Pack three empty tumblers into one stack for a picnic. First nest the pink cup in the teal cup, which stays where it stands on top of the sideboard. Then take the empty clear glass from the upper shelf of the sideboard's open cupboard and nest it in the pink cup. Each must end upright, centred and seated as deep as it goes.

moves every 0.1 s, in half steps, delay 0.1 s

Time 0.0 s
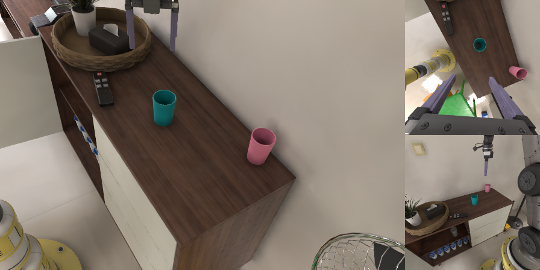C547 R485617425503600503600497509080e417555393

hold
R502500500
R513504494497500496500
R530512485494498491500
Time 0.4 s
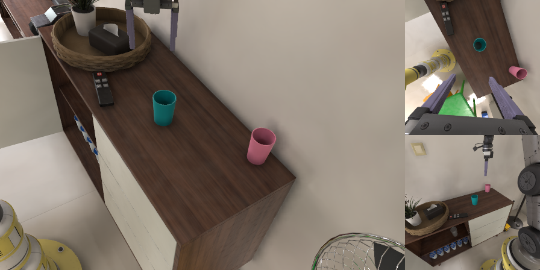C547 R486617425503600503600497509080e418555393

R550520473489496484500
R568524461486496478500
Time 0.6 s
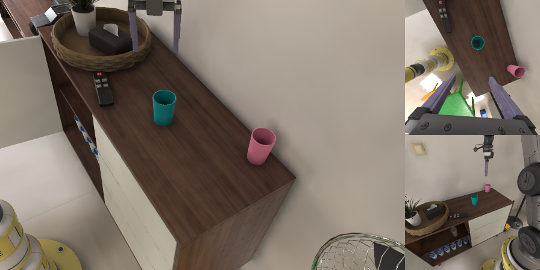C547 R492620422510600499599491510080e419556394

R585526452483492473500
R600528446478488469500
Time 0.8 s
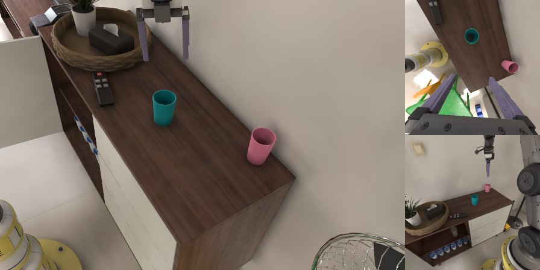C547 R499622418517598495598484512080e422558393

R613526441474484466500
R621522438469478463500
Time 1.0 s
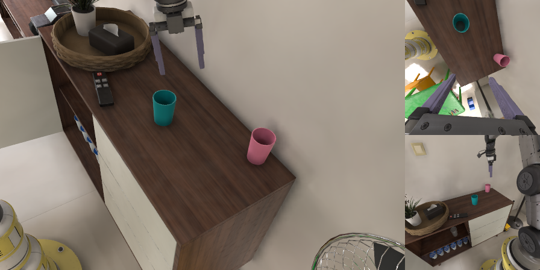C547 R510625412529595487595474519080e426561394

R625518439467472461500
R626516445465464462500
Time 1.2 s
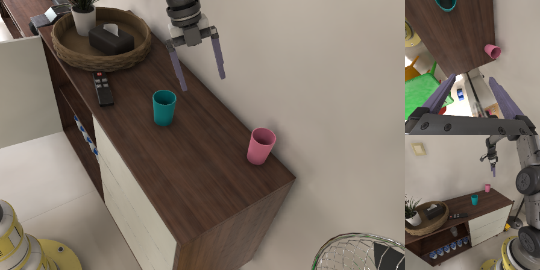C547 R524627406543588480588464531080e430564394

R624514456461458462500
R619514471459452465500
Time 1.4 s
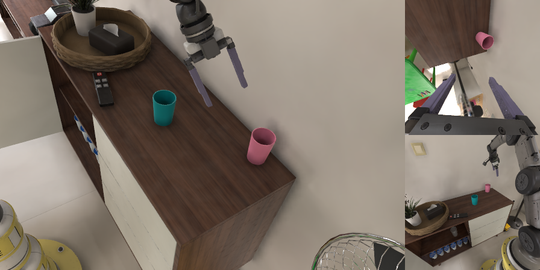C547 R538629400558578476577458549080e434568393

R607520487460446471500
R592528504463442476500
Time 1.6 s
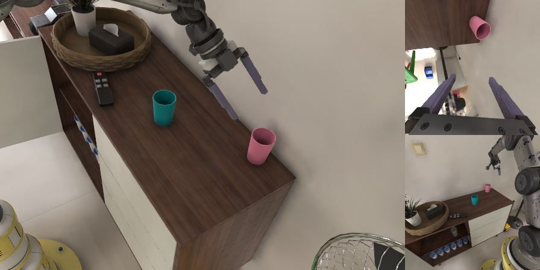C547 R553632397574564479556460573080e439572392

R577538519464440480500
R559550532465438486500
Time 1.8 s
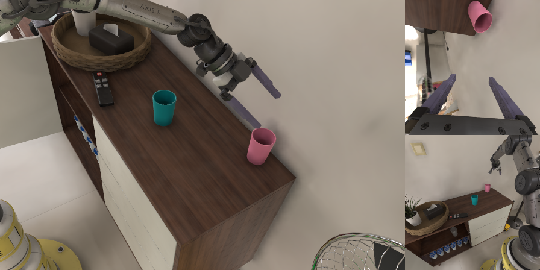C547 R560634398581557485540465585080e443577390

R538564542468436491500
R520570543471438495500
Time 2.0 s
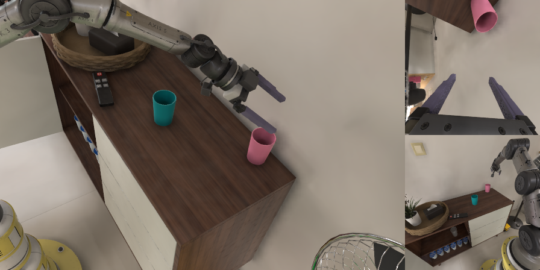C547 R566643404585552502511478597080e447582389

R503576542474442501500
R490578536478448504500
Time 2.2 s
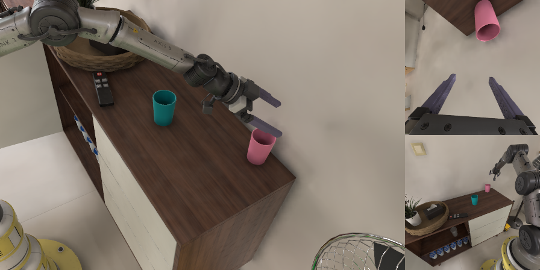C547 R567649407585552512494486599080e450586387

R479576532483452505500e518536485
R474568527487458506500
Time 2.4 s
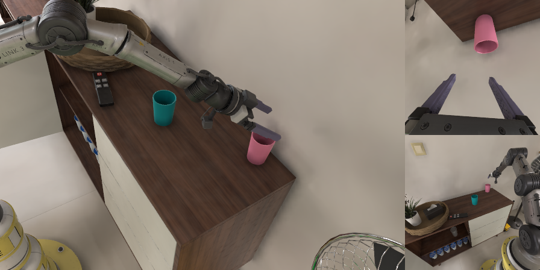C547 R565658411580555524475494597080e452589386

R471560519489466506500
R474548515491474506500
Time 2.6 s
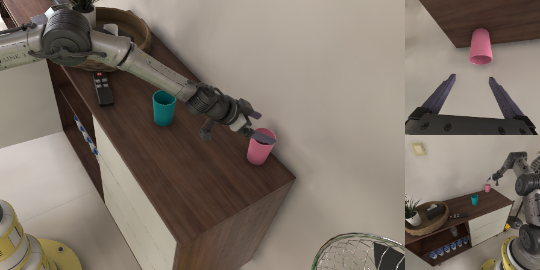C547 R562665414574558533461498592080e453592384

R481532509495482505500
R491518504496490503500
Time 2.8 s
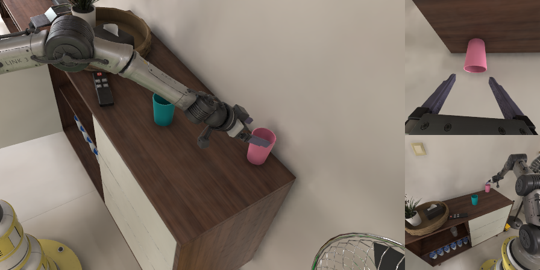C547 R559669415570561538453500588080e454593384

hold
R500500500
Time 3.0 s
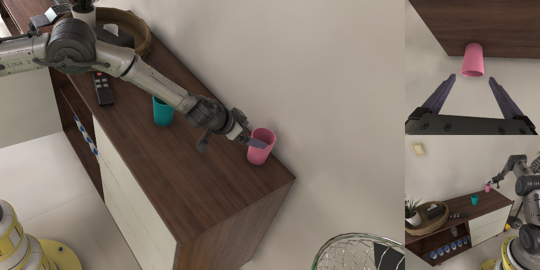C547 R559671416569562539450500587080e454594383

hold
hold
R509508506
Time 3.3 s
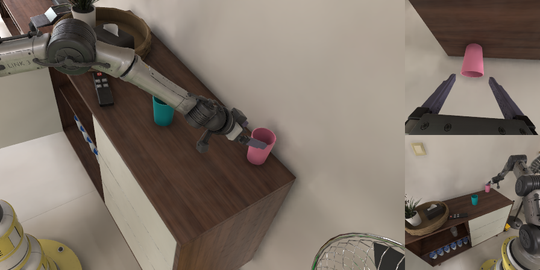C547 R559671416569562539450500587080e454594384

R521520513
R529532517
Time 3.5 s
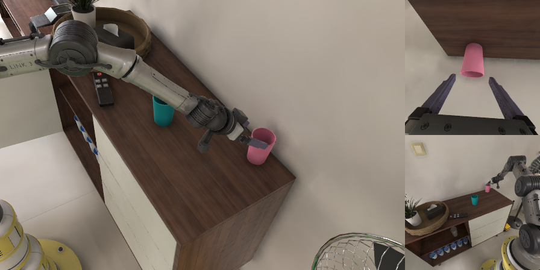C547 R561673417569562539451500587080e456597384

R536536518
R536536518
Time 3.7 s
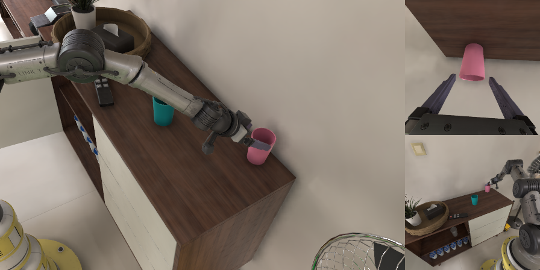C547 R565677419568562539451500587080e459603386

R531530517
R522520512
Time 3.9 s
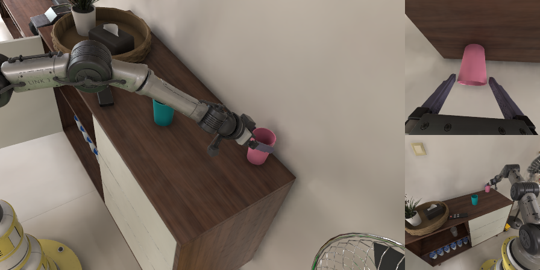C547 R568681421568562539451500587080e461609387

R514512508
R507506503
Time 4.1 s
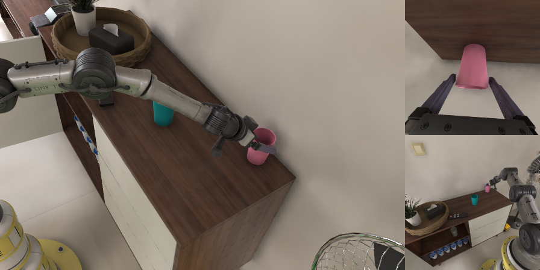C547 R570682422569562539451500587080e462611387

hold
hold
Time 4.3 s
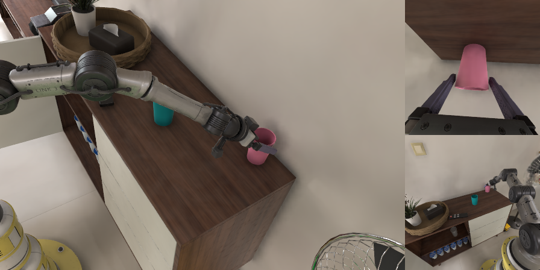C547 R570683422569562539450500587080e462612387

R502498500500500500497
hold
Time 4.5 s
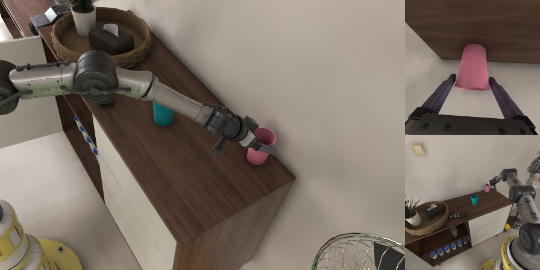C547 R570683422569562539451500587080e462612387

R500500500500500500497
R500500500500500500497
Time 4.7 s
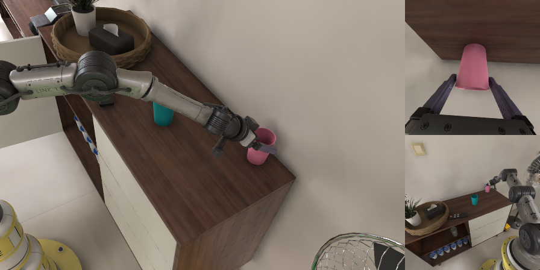C547 R570683422569562539450500587077e462612387

hold
R500500500500500500497
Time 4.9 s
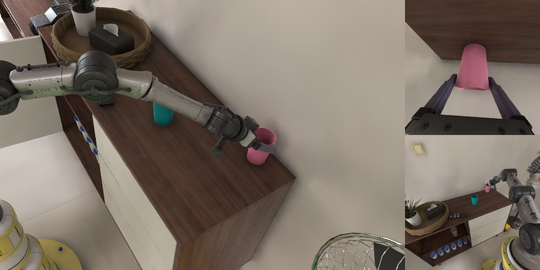C547 R570683422568562539450500587074e462612387

hold
R500500500500500500497
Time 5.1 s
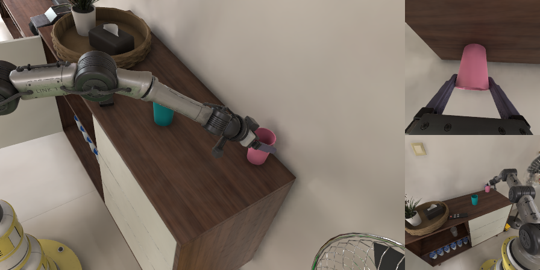C547 R570683422568562539451500587069e462612387

hold
R500500500500500500497
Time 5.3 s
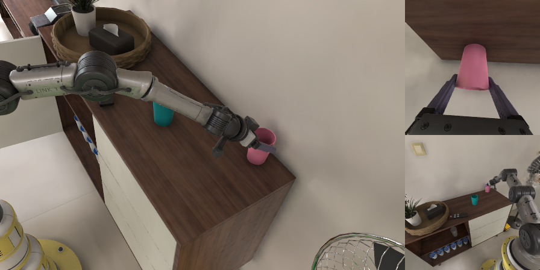C547 R570683422568562539451500587068e462612387

hold
hold
R500500500500500500497
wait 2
R491486504
R481468507500502500500
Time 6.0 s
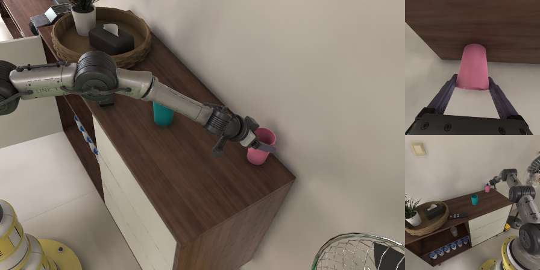C547 R569682422568562539451500587068e462611387

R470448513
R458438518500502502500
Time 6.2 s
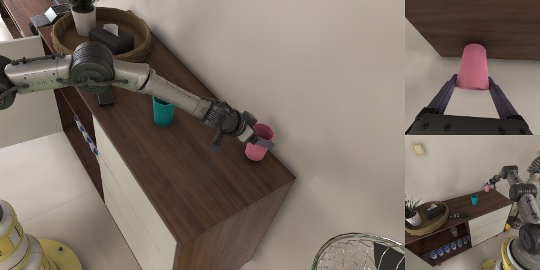C547 R566676423569562538451500587068e459604388

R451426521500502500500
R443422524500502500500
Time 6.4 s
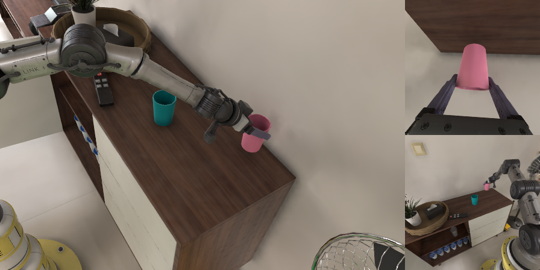C547 R561668426569561538452500588068e455594390

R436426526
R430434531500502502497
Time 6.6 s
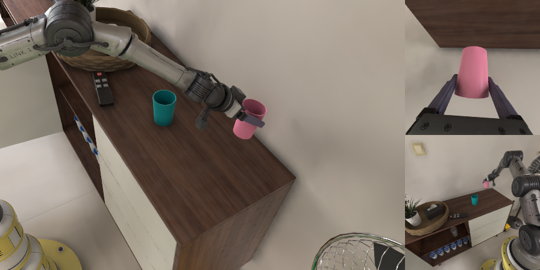C547 R554659429570561537453500588066e449584391

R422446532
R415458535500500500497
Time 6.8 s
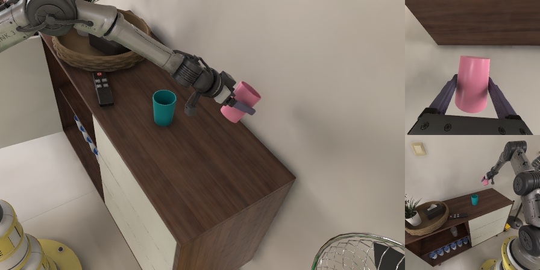C547 R545653432570562537454500589065e442576392

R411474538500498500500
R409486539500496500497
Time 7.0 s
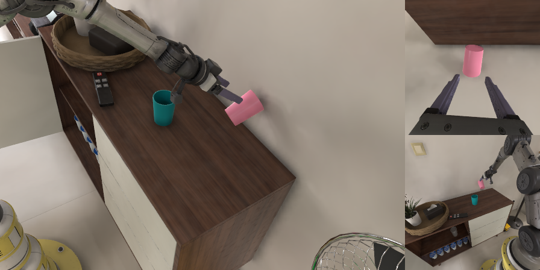C547 R533649437570561537453500588058e434572394

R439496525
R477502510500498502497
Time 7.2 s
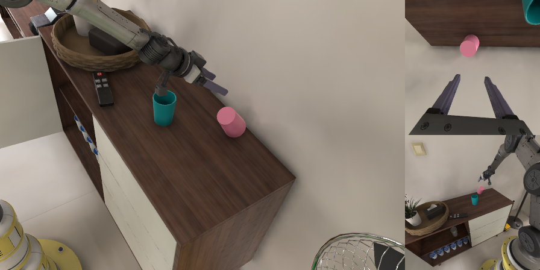C547 R528649439569561538452500588055e427570394

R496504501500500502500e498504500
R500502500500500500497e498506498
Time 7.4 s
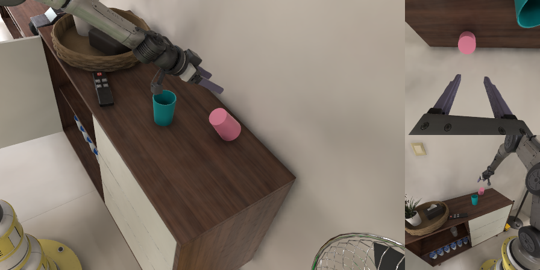C547 R528649439569562538452500588055e427571394

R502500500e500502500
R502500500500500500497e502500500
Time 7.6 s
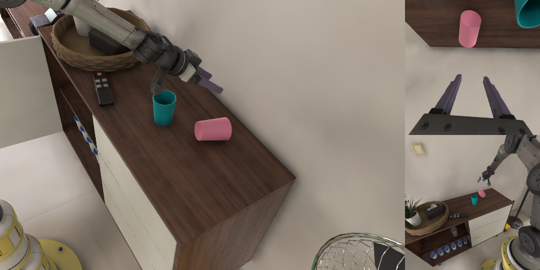C547 R528649439569561538452500588052e427571394

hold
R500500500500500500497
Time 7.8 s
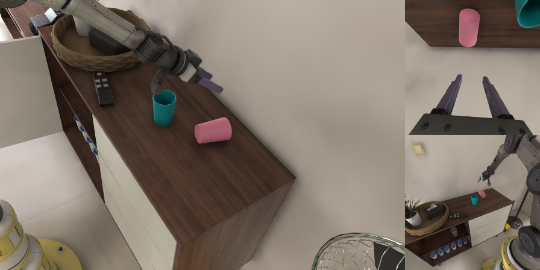C547 R528649439569561538452500588049e427571394

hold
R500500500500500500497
